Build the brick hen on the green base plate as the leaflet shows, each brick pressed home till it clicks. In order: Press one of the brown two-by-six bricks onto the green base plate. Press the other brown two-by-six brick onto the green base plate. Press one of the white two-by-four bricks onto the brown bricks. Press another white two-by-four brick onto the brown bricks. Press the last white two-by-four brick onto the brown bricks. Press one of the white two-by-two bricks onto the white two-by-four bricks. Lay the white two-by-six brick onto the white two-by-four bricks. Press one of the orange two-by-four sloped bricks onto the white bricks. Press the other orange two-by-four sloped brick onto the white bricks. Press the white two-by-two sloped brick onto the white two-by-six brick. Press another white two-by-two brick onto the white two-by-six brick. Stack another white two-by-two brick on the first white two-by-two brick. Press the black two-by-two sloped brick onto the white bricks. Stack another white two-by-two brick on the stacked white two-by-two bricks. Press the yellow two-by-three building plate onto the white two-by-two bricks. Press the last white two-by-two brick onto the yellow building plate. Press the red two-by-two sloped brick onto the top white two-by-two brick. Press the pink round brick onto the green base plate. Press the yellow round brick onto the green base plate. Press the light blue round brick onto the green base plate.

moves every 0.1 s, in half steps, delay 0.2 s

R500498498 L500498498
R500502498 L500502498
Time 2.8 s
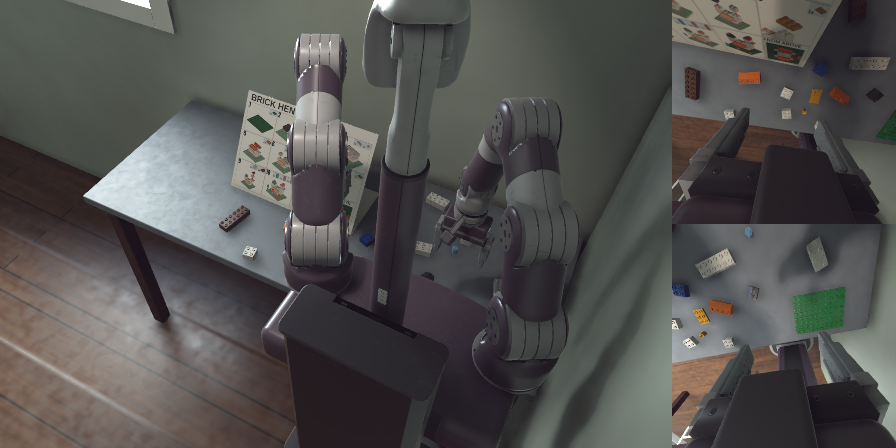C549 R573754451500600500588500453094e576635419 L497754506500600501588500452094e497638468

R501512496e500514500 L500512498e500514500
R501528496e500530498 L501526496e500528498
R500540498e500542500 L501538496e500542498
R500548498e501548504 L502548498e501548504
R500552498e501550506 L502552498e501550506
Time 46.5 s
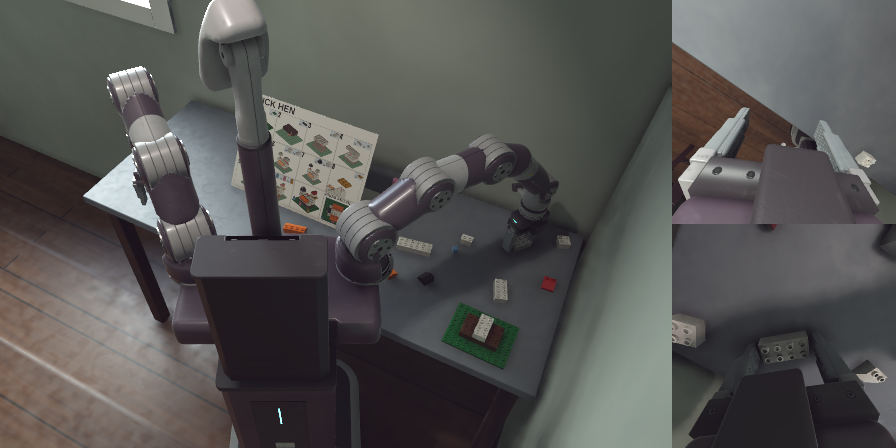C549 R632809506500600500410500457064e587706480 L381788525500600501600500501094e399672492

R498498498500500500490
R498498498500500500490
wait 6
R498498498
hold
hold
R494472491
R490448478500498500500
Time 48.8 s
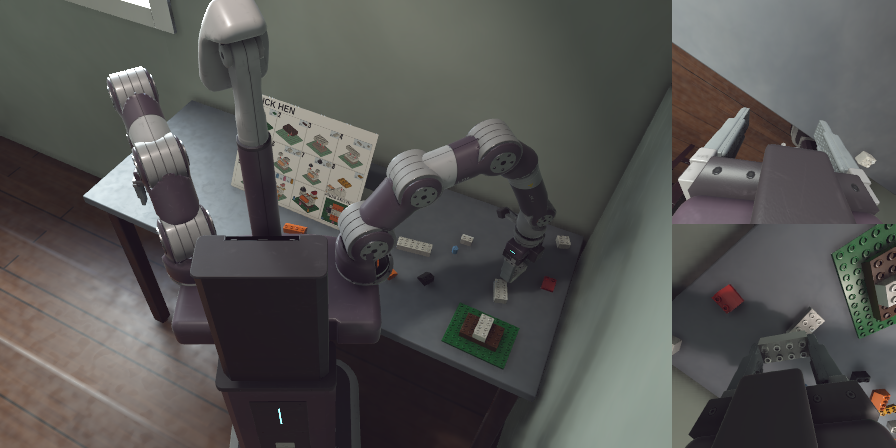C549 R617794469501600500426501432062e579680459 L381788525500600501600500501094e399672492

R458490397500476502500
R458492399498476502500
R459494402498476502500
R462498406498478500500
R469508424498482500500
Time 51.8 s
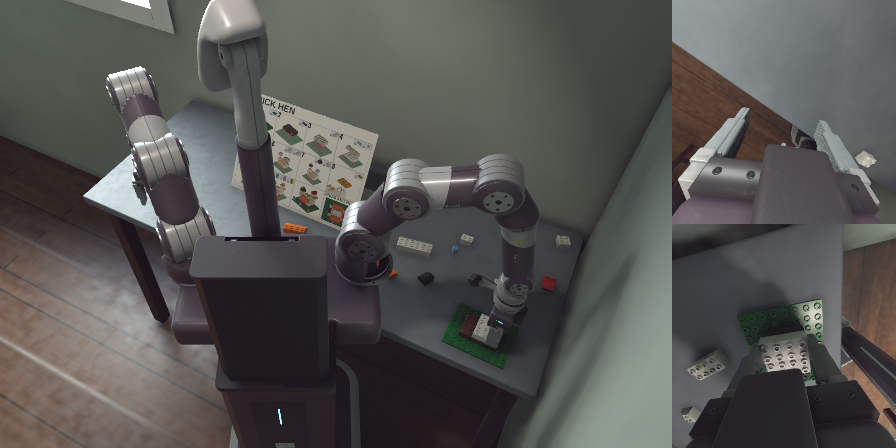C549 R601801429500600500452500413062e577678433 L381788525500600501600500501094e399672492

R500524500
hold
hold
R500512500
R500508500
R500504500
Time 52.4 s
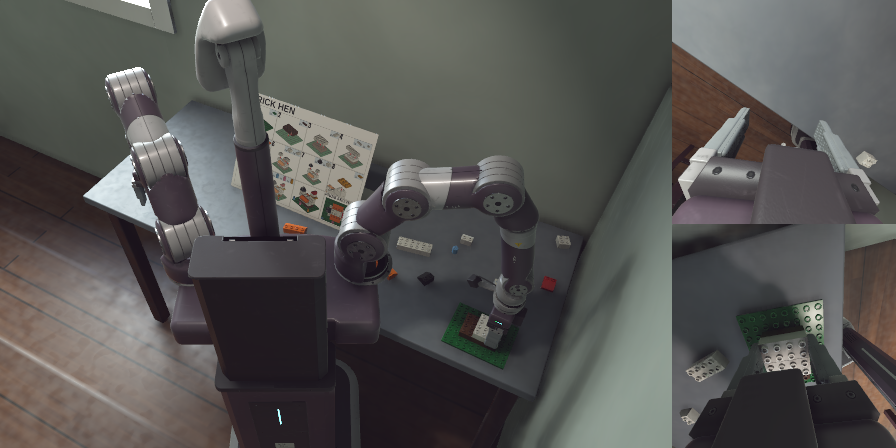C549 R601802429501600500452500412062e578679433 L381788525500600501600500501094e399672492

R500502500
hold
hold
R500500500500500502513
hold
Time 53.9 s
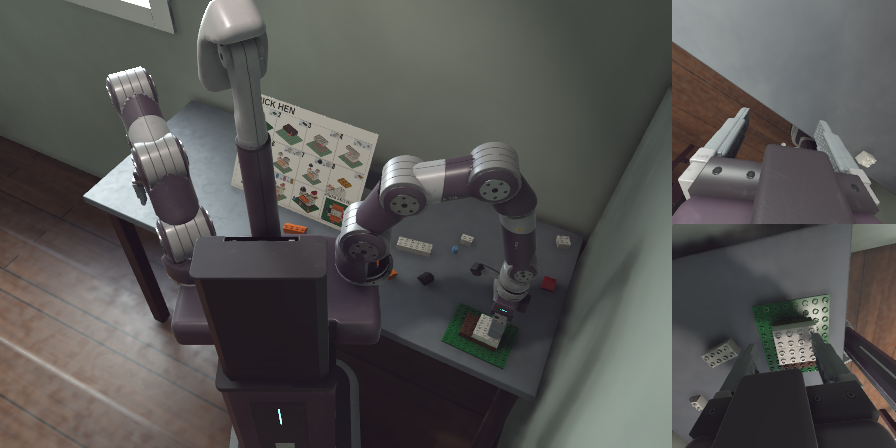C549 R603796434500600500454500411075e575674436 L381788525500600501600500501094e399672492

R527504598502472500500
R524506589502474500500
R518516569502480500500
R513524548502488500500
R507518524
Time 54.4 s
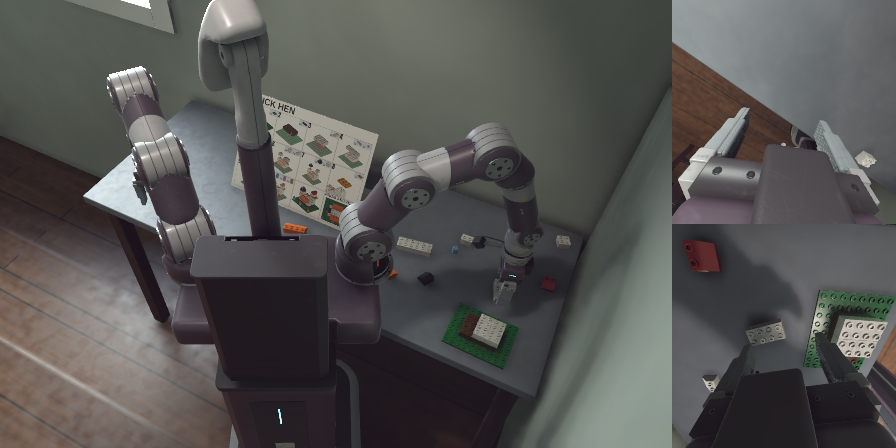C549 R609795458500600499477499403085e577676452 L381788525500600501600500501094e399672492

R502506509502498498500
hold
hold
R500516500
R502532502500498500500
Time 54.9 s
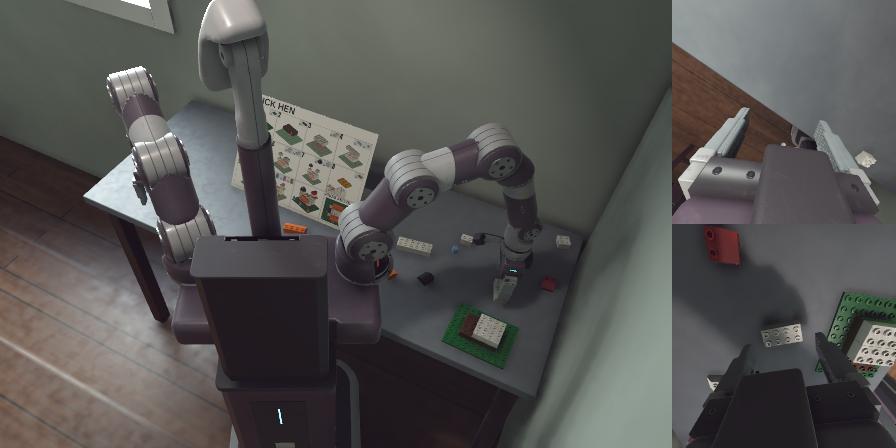C549 R611799464500600500483500402085e579680456 L381788525500600501600500501094e399672492

R501536504
R502530502
R500522500
R498516498
R498508498
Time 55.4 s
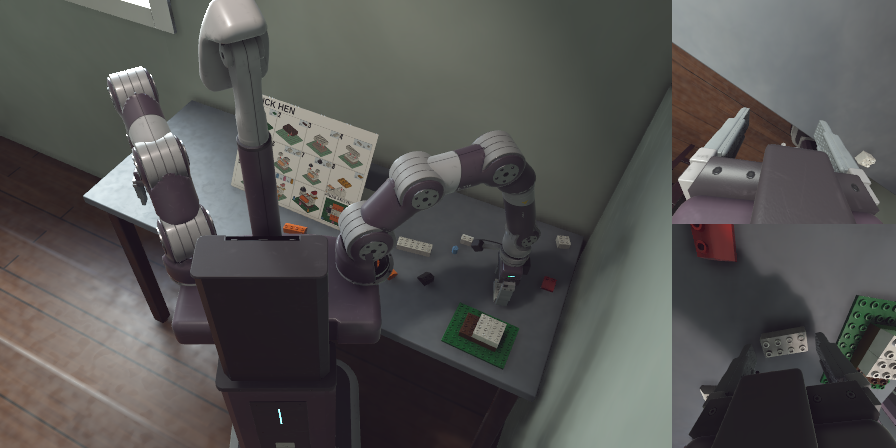C549 R611806465500600500484500401085e582685458 L381788525500600501600500501094e399672492

R498504498
hold
R498500500
R498500500500500500460
R498498500500500500460
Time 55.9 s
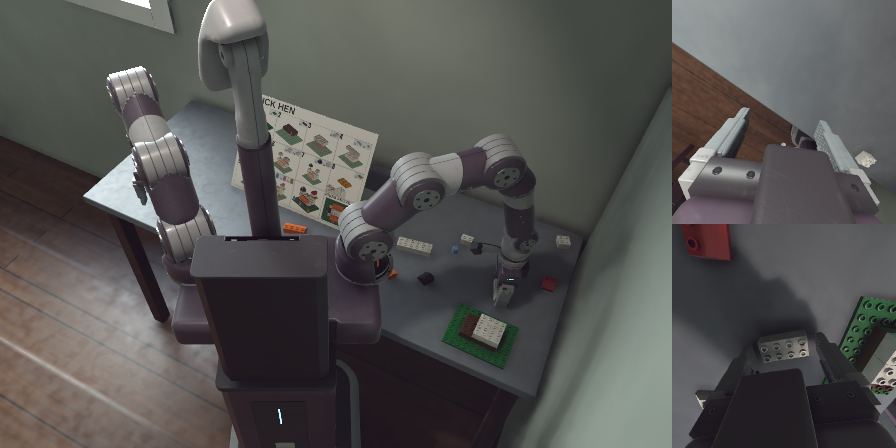C549 R611808465500600500484500401085e583687458 L381788525500600501600500501094e399672492

R500498498500500500460
R500498498500500500490
R500498498500500500490
R498498500500500500490
hold
hold
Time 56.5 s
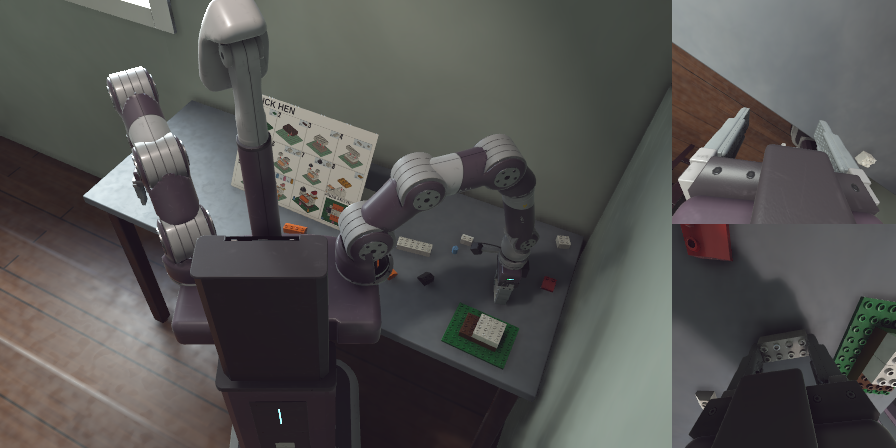C549 R611808465500600500483500401062e583688458 L381788525500600501600500501094e399672492

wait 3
R495470493
R487444485500502500500
R469432465500512500500
R451438443500522500500
R438448428500526500500
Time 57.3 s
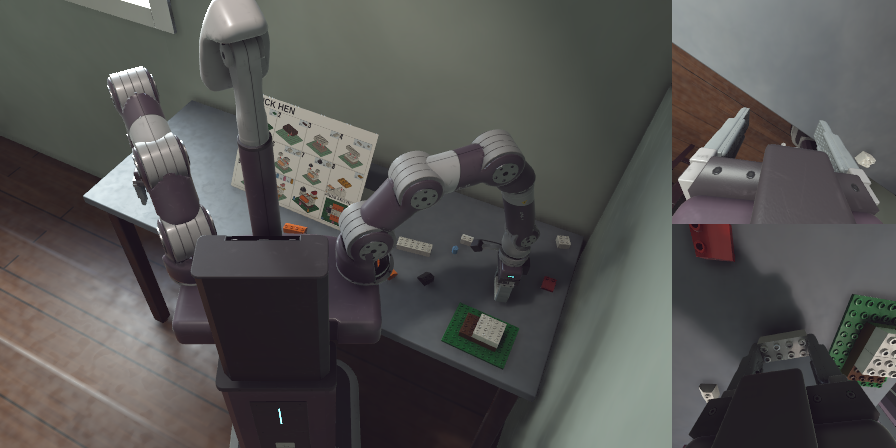C549 R610803464500600500483500401062e580683456 L381788525500600501600500501094e399672492

R430458422500528502500
R429474422500528502500
R430490424500528502500e478476450 Le500500498
R444508437500522502500
R462520455498514502500
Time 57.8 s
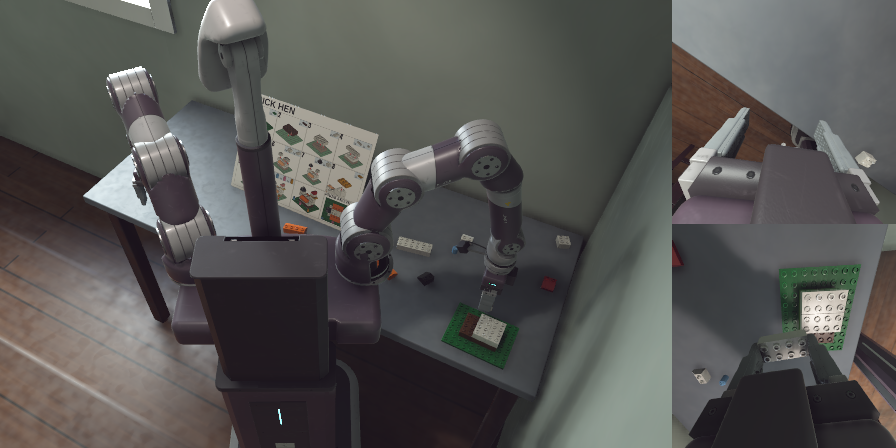C549 R595791447501600500462501408062e569669445 L381788525500600501600500501094e399672492

R480518477498506502500
R491506492
hold
hold
R498504500
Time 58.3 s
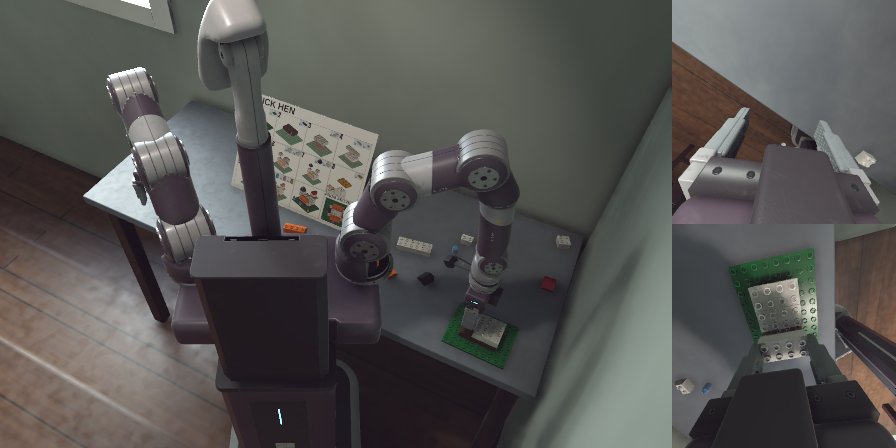C549 R587794437500600500452500412062e569669438 L381788525500600501600500501094e399672492

R498512502
R498522502
R498528500
R500526498
R501518496
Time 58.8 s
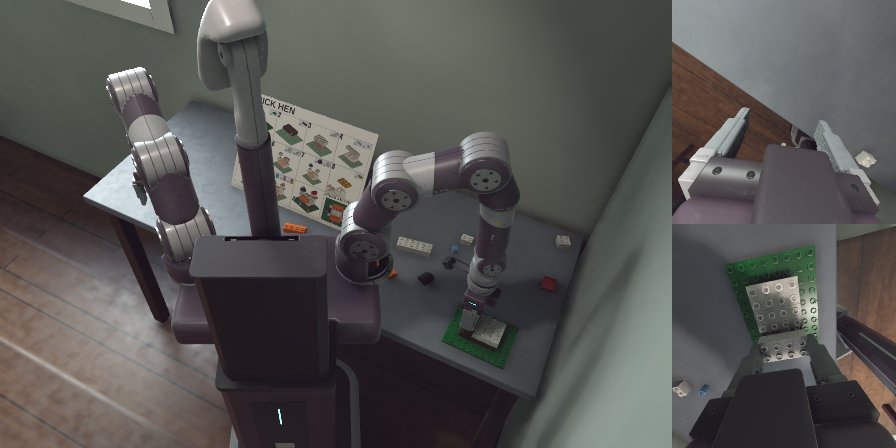C549 R586796437500600500452500412062e570671438 L381788525500600501600500501094e399672492

R501510496
R500506498
R500504500
R502502500
R502500502
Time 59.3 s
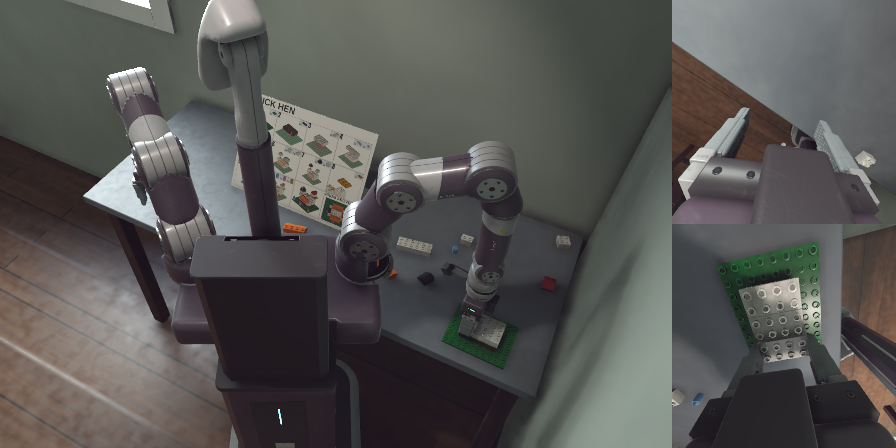C549 R586801437500600500452500412062e573675437 L381788525500600501600500501094e399672492

hold
hold
R498500500
R496500497
hold
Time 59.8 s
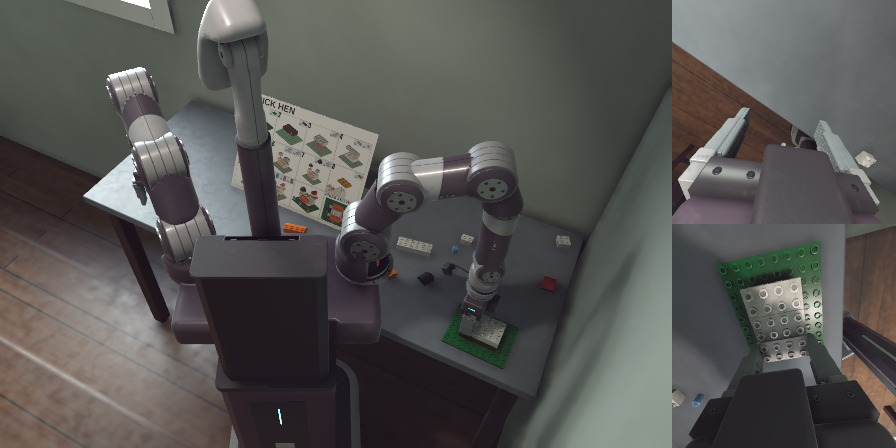C549 R587801437500600500452500412062e574675438 L381788525500600501600500501094e399672492

R498506498
R500514500
R500518500
R500522500e506522499
R500524500e502522498 Le500500500
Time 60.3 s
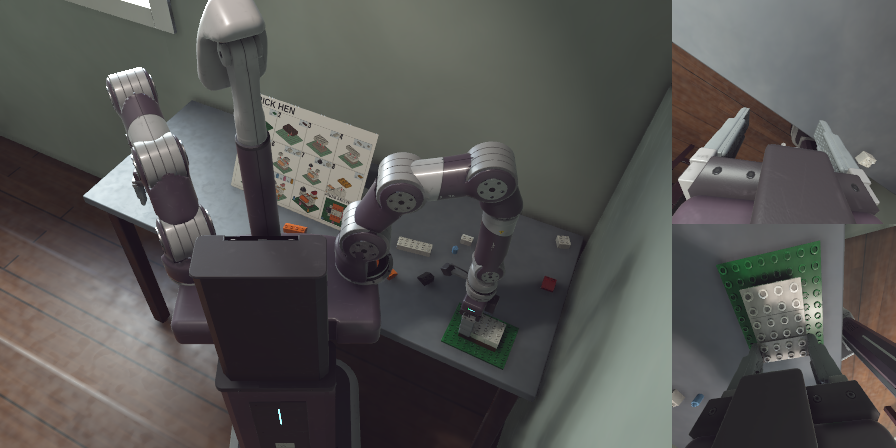C549 R587801437500600500452500412062e574676438 L381788525500600501600500501094e399672492

R500518500e502516500
R500512500
R500506500
R500504500
R500500500
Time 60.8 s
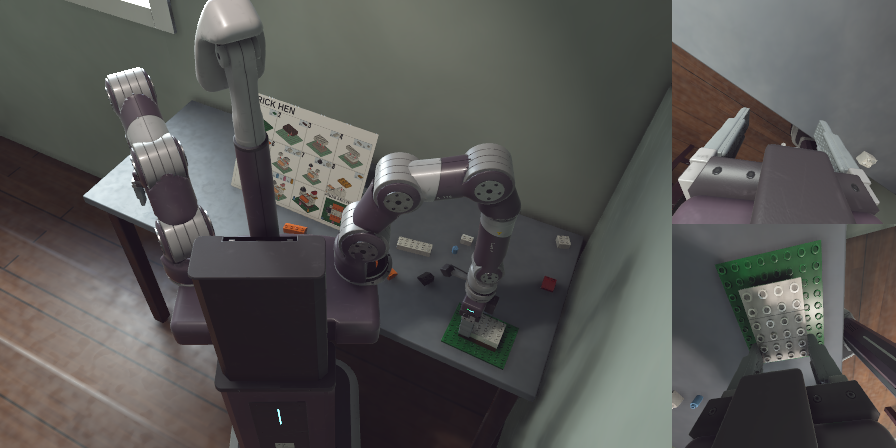C549 R587802437501600500452500412062e573677438 L381788525500600501600500501094e399672492

hold
hold
hold
R500500500500500500513
hold
hold
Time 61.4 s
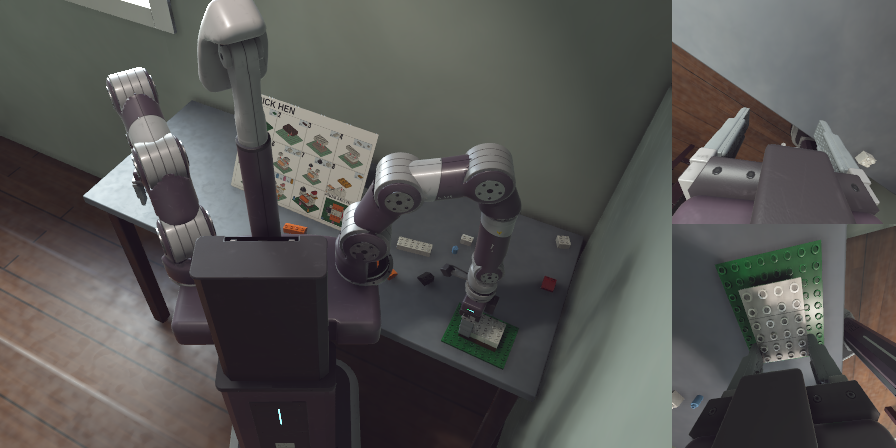C549 R587802437501600500452500412062e573676438 L381788525500600501600500501094e399672492

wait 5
R500500498
hold
R500500500
hold
hold
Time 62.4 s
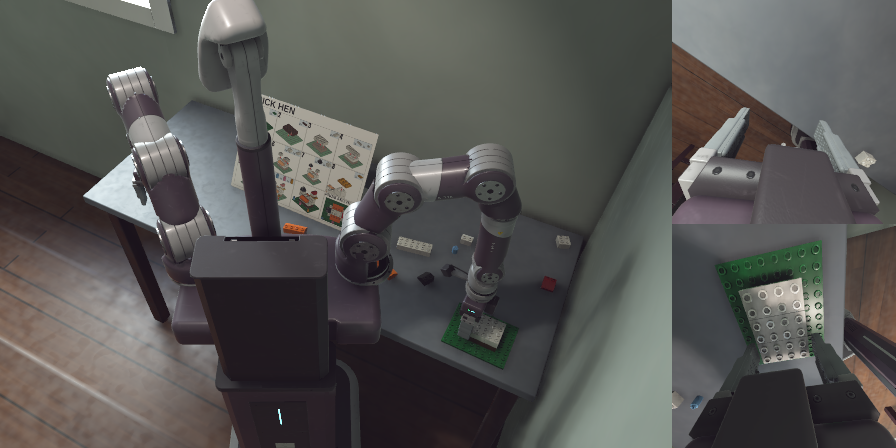C549 R587802437500600500452500412075e573677438 L381788525500600501600500501094e399672492

R499470506
R499442516500498500500
R498422536500488500500
R500416559500480502478
R499416571502476502500
R500416578502474502500
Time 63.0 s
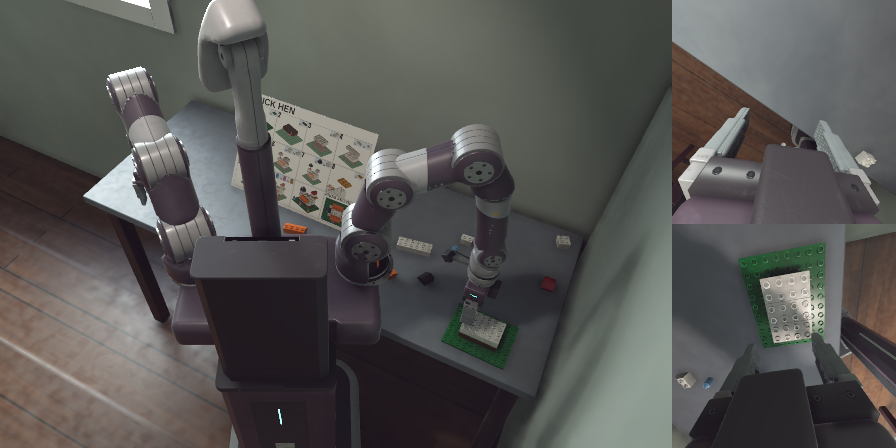C549 R587790442501600499457500410075e566668441 L381788525500600501600500501094e399672492

R500418578502474500500
R500418578502472500500
R500418578502474502500
R498418579502474502500
R483424580502474502500
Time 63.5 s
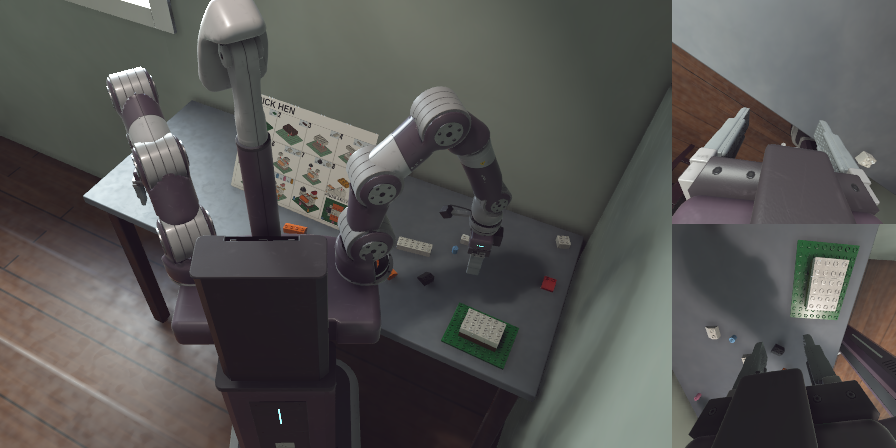C549 R587771460501600499476500403053e549655451 L381788525500600501600500501094e399672492

R467432579502474500500
R444446574502472500500
R421464565502474502500
R407480556502474502500
R398492548502474502500
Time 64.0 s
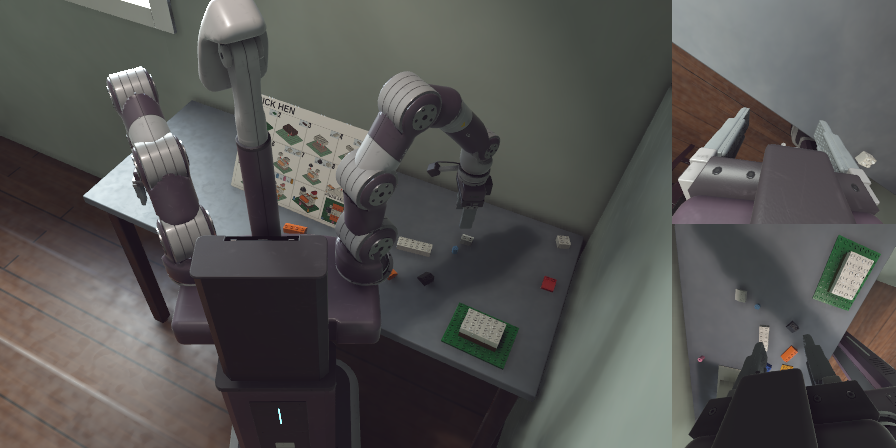C549 R578752482502600499502499400053e535649453 L381788525500600501600500501094e399672492

R395498541503474505500
R396500539503474505500
R396500539502472502500
R394502539502472502500
R391508534501474504500
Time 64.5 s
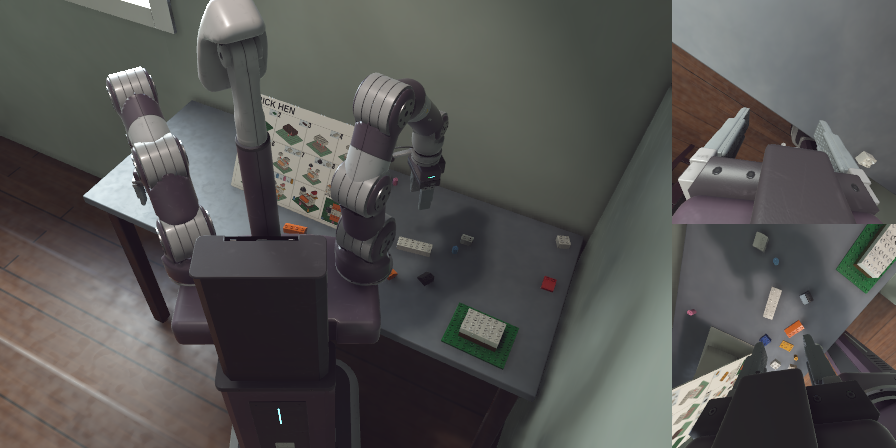C549 R552750494502600499525499403053e524647450 L381788525500600501600500501094e399672492

R390514530501474504500
R392524520501474504500
R394532510501474504500
R396540501501474504500
R395546494501474504500
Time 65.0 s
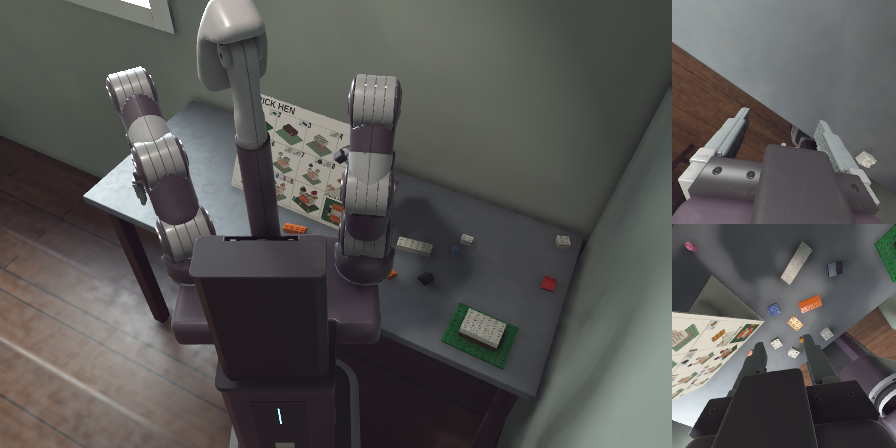C549 R524754502502600499547498412053e520648452 L381788525500600501600500501094e399672492

R396550490501474504500
R398550489501474504500
R400550489501472504500
R400552487501472504500
R398552489501474504500
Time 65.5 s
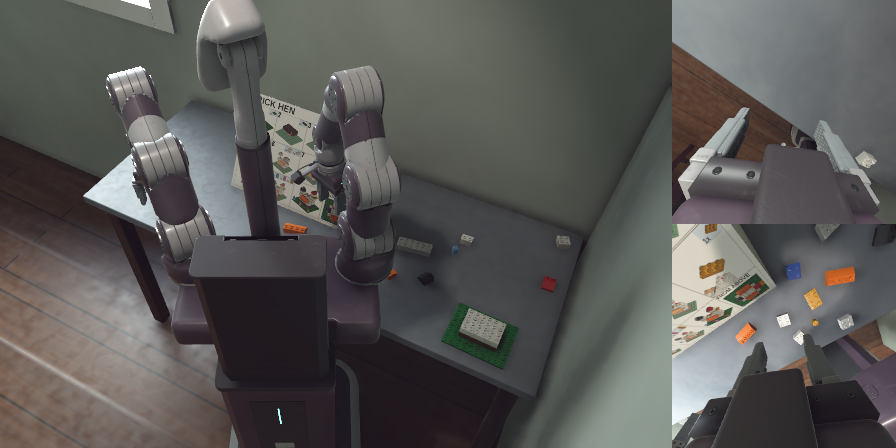C549 R497767500502600500566499425053e513651463 L381788525500600501600500501094e399672492

R400550489499474504500
R398550489499474504500
R399552487499474504500
R399552487501474504500
R400552487499472504500
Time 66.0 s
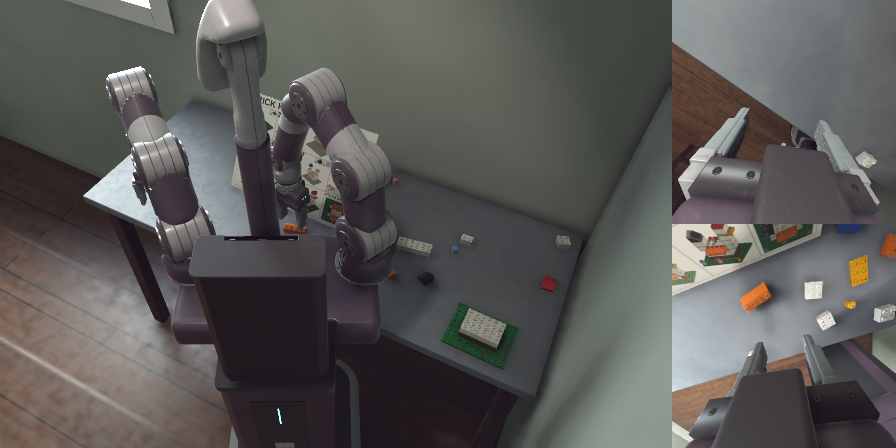C549 R471780498502600500582498443053e495660473 L381788526500600501600500501094e399672492

R404550488499474504500
R408550489499476504500
R426550491501480504500
R448544493501486504500
R473528494
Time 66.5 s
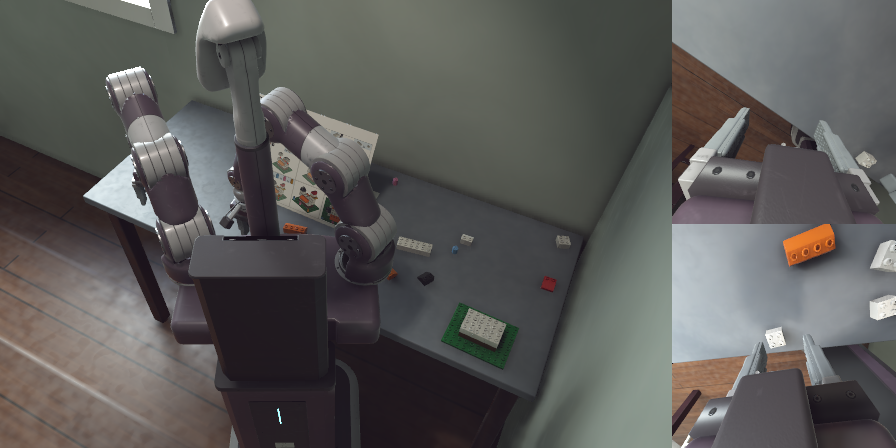C549 R447794495501600500593499463053e475674476 L381788525500600501600500501094e399672492

hold
hold
hold
R502500498500500500500
hold
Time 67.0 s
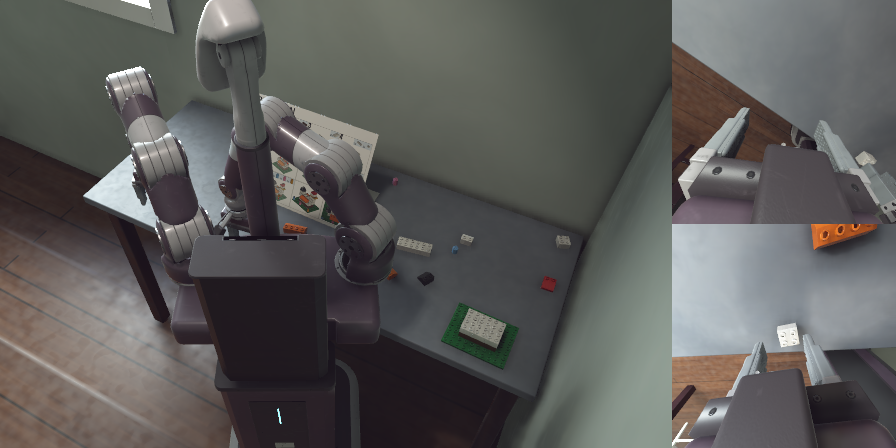C549 R442799494500600500594500467053e470680477 L381788525500600501600500501094e399672492

R505508497
R508522491500496500500
R510532492
R505532495
R502528498
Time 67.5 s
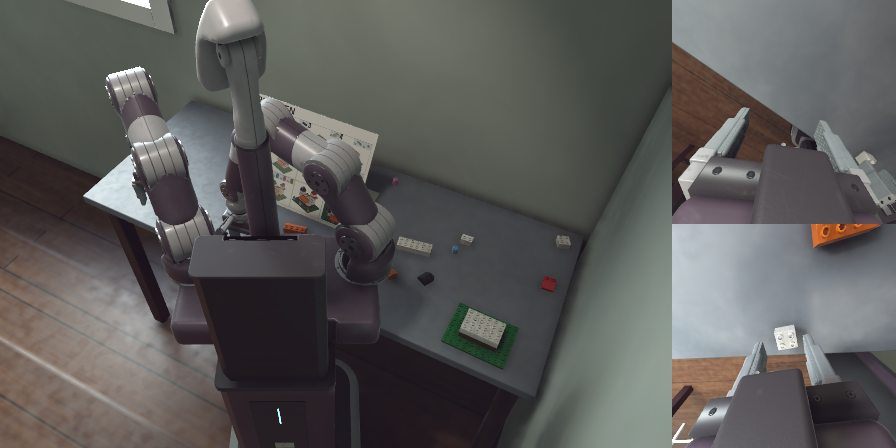C549 R442801494500600500595500468053e469681477 L381788525500600501600500501094e399672492

R502520498
R502512498
R500506498
R500504498
hold
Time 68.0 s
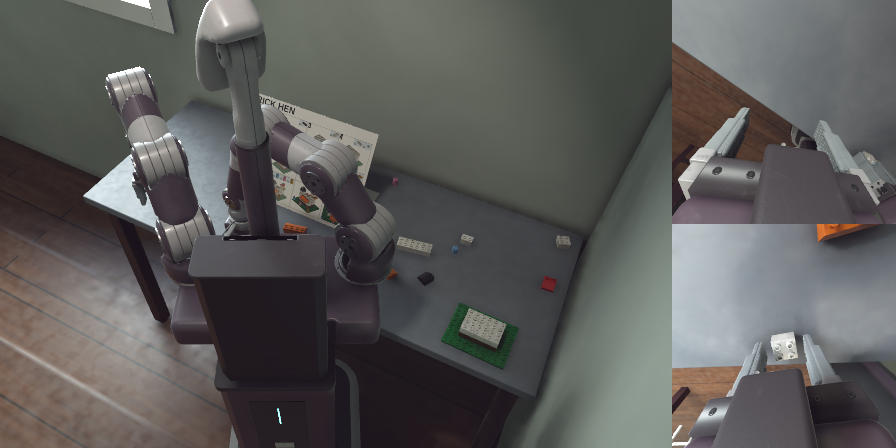C549 R443808493500600500595500468053e466686479 L381788525500600501600500501094e399672492

R502498498
R502498498500500500460
R502498498500500500460
R502498498500500500460
R500498498500500500490
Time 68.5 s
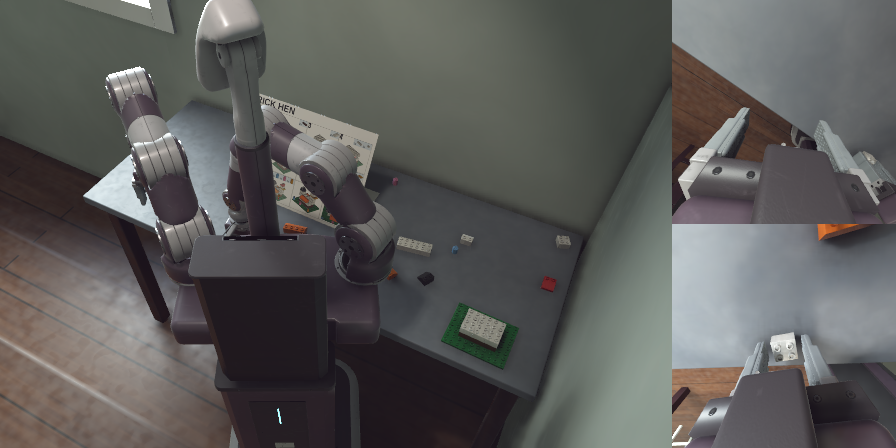C549 R443809493500600500595500468033e466687479 L381788525500600501600500501094e399672492

R500498498500500500490
R500498498500500500490
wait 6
R504498499
hold
hold
hold
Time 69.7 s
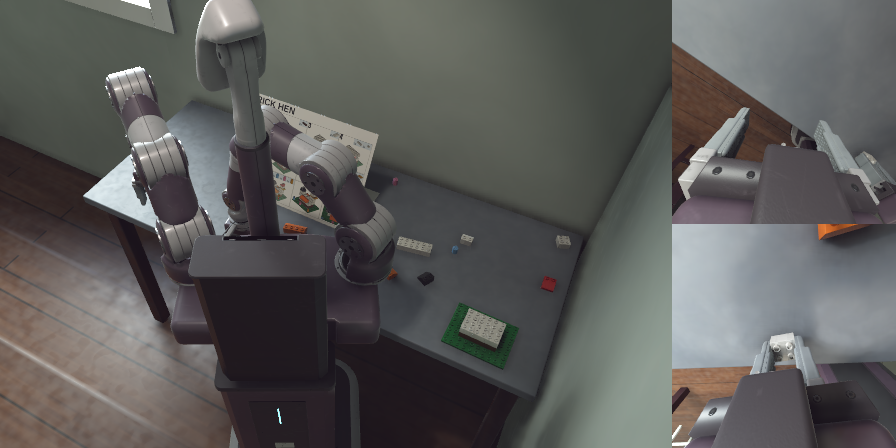C549 R443808493501600500595499468030e466687479 L381788525500600501600500501094e399672492

R508470500
R520444502
R547430510
R572430517500502500500
R588432520500504500500
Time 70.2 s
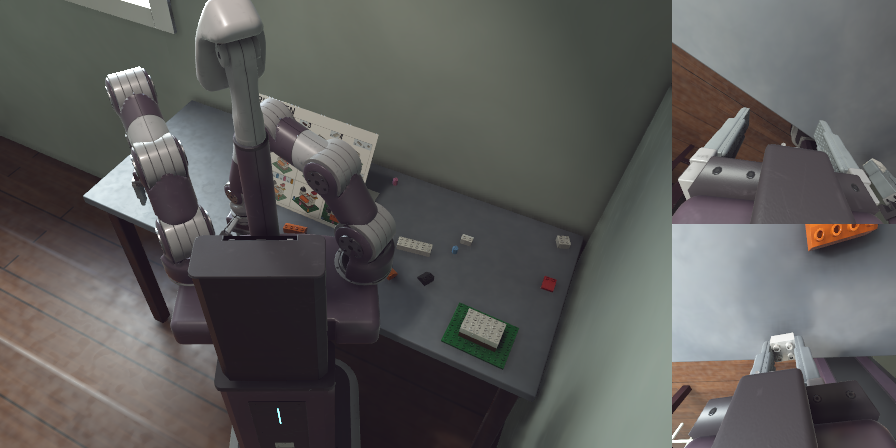C549 R446801494500600500595500469030e469682478 L381788525500600501600500501094e399672492

R594436522
R596438522
R596438522501504496500
R596438522
R596438522
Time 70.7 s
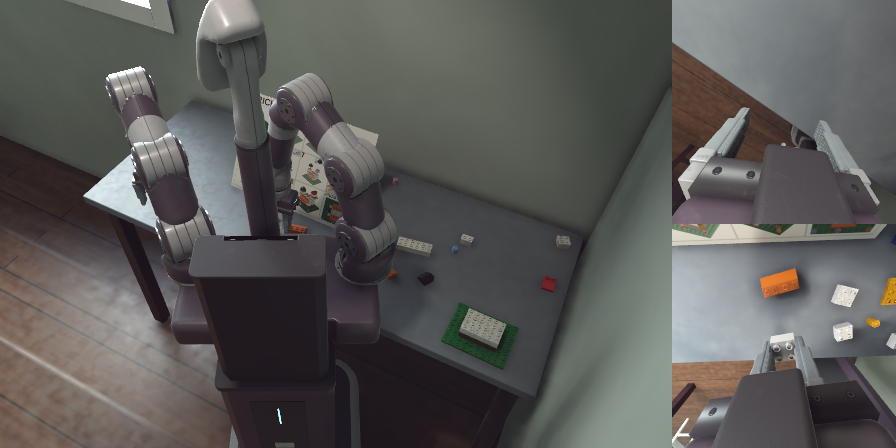C549 R468784500499600500594501467030e488666477 L381788525500600501600500501094e399672492

R596438522498502498500
R597438522498504498500
R599442517
R602446511501504496500
R604454501
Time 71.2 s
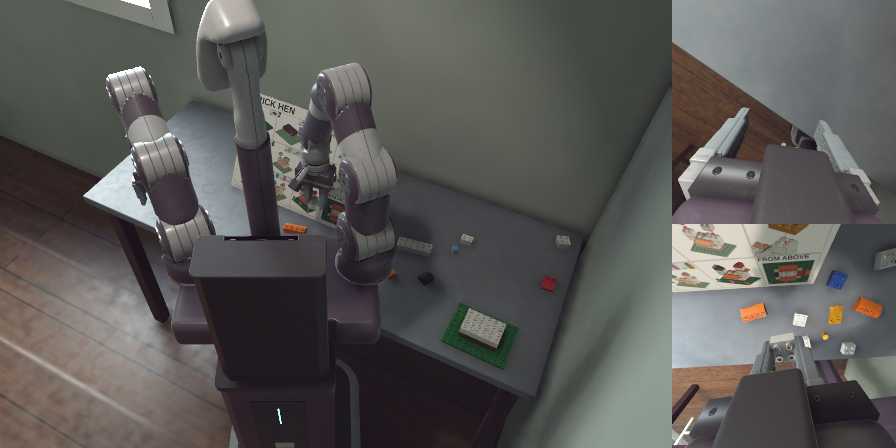C549 R492768506498600500593501464030e507655470 L381788525500600501600500501094e399672492

R608464490499504496500
R609476478e534484466
R609484466e529484471 Le500498500
R609492457499502496500
R607498455499504496500
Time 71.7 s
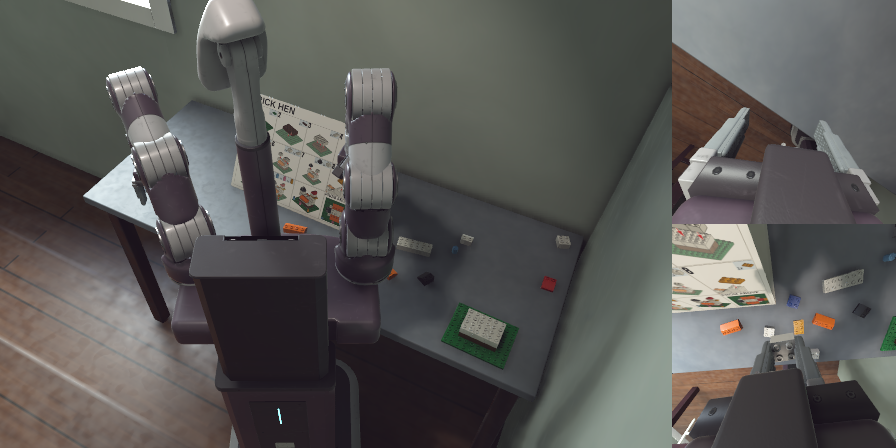C549 R519759505499600500592501462030e519650460 L381788526500600501600500501094e399672492

R608500453
R606500453498504498500
R608498451
R606500451499502496500
R603504448499502496500
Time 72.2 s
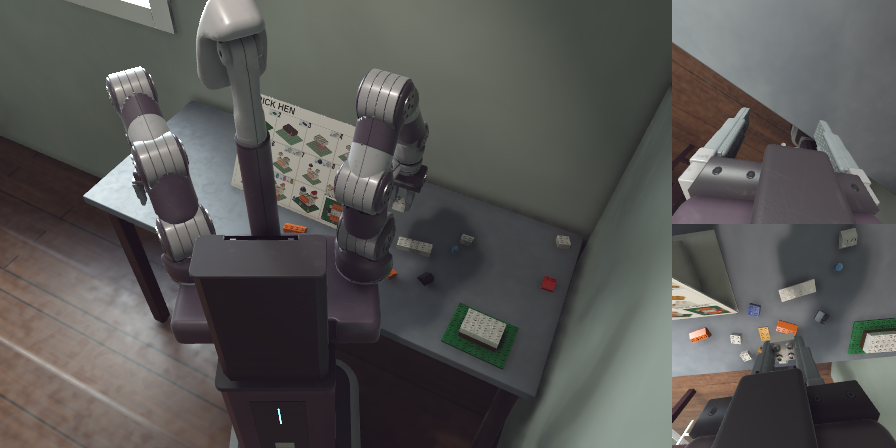C549 R546759494498600501591502459030e525648455 L381788525500600501600500501094e399672492

R598510441499504496500
R592516433
R583524423496504497500
R573534417
R562540411
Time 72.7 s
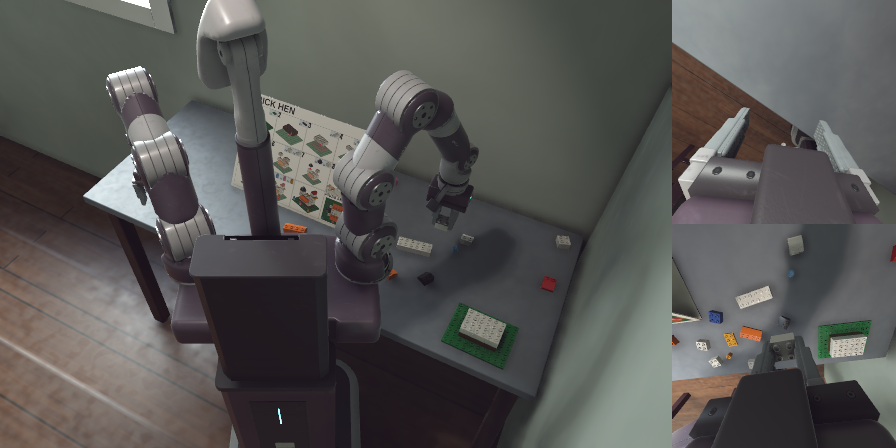C549 R571761480499600502590501457030e535649454 L381788525500600501600500501094e399672492

R556544408498502498500
R552544409498504498500
R552546407
R552546407496504497500
R550546406
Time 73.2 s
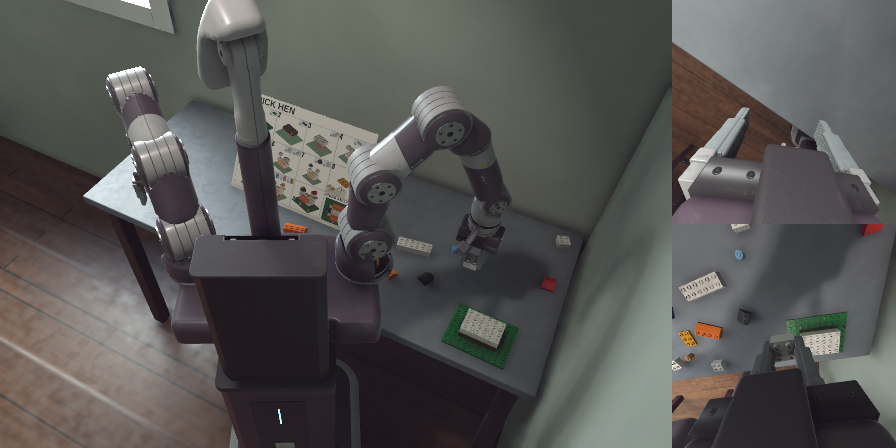C549 R587772458499600502589501455030e550655450 L381788525500600501600500501094e399672492

R550546408
R549546410498502500500
R546546416498504500500
R537546432
R524542452
